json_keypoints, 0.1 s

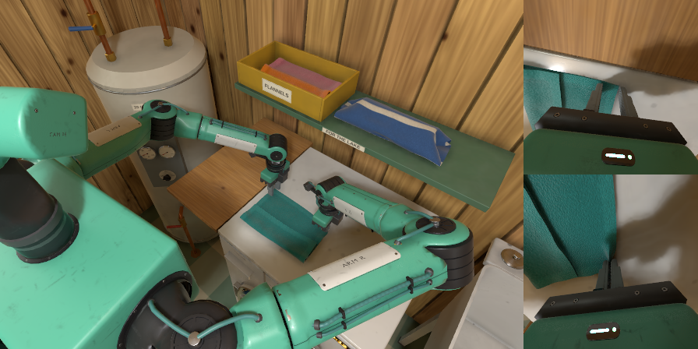R 604 -237 16, 6 -2 -100, 99 -12 6, 3. L 648 -3 17, -5 1 -100, 99 -12 -5, 31. Base. Camera 52 -377 899, 54 39 -75, 56 -83 -3
{"right": {"points": [596.8, -234.1, 135.6, 592.4, -235.2, 15.2, 615.1, -238.0, 16.6]}, "left": {"points": [653.8, -4.5, 137.0, 673.3, -6.4, 15.9, 622.7, -0.3, 18.4]}, "base": [0.0, 0.0, 0.000]}

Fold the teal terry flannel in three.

{"right": {"points": [596.3, -234.2, 132.5, 590.9, -235.3, 12.0, 614.9, -238.3, 13.4]}, "left": {"points": [653.7, -3.6, 131.5, 673.3, -5.5, 10.4, 622.7, 0.6, 12.8]}, "base": [0.0, -0.1, 0.000]}
